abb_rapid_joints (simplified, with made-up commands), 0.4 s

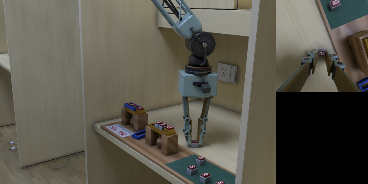R joints 27 62 78 0 40 -87, 861 -418 785, 0 0 -100, -87 50 0, 25. Torso joints 159. Camera 81 -1208 1258, 54 80 -27, 83 -56 0
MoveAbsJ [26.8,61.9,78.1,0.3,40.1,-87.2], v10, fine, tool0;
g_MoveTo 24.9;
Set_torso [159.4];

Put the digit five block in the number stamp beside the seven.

MoveAbsJ [26.8,58.9,80.7,0.4,40.4,-89.2], v80, fine, tool0;
g_MoveTo 19.3;
